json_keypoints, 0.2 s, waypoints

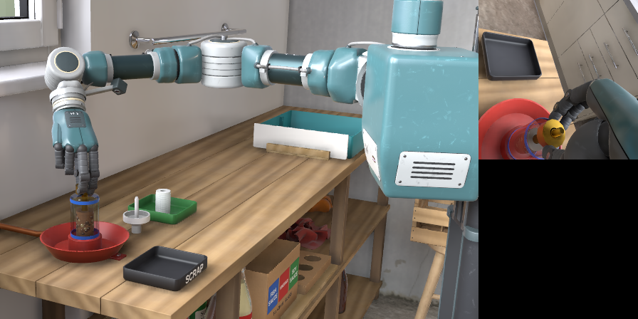R 606 -122 128, 3 -1 -100, -43 90 -2, 25, tips 14 27 124, 23 68 125, 6 66 124, -10 42 56, -22 42 51. Base. Camera 307 1106 502, 1 -97 -25, -100 -2 4
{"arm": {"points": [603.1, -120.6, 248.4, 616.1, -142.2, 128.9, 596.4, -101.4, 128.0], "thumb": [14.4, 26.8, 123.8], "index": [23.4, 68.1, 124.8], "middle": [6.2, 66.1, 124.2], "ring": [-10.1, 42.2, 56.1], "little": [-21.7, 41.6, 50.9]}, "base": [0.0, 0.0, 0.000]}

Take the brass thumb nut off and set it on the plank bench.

{"arm": {"points": [602.6, -121.2, 249.6, 613.0, -133.4, 129.7, 593.8, -109.4, 129.5], "thumb": [18.6, 49.3, 116.6], "index": [21.8, 55.8, 121.3], "middle": [6.2, 58.3, 121.4], "ring": [-10.3, 42.4, 55.8], "little": [-21.1, 40.8, 51.6]}, "base": [0.0, -0.1, 0.000]}
